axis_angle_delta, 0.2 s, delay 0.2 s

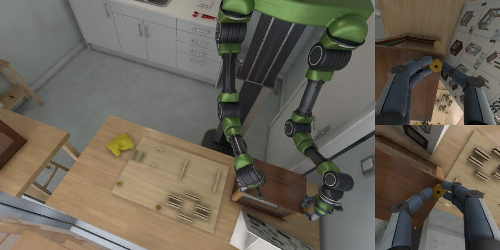R 604 100 1080, 0 0 -100, 55 -84 0, 17, tips 0 -17 145, 12 16 146, -12 17 146. L 604 389 1079, 0 0 -100, 100 6 0, 17, tips 0 17 145, 12 -18 147, -12 -17 146. Base. Camera 983 -137 2038, -53 -14 -83, -34 94 6

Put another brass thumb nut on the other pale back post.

right position: 0.1 0.0 -0.6; gripper: 0.2; thumb: 0.0 0.7 -0.2; index: 0.0 -0.8 -0.2; middle: 0.0 -0.6 -0.2
left position: 0.0 -0.1 -0.6; gripper: 0.2; thumb: 0.0 -0.8 -0.3; index: 0.0 0.6 -0.1; middle: 0.0 0.8 -0.3
base: 0.0 0.0 0.0
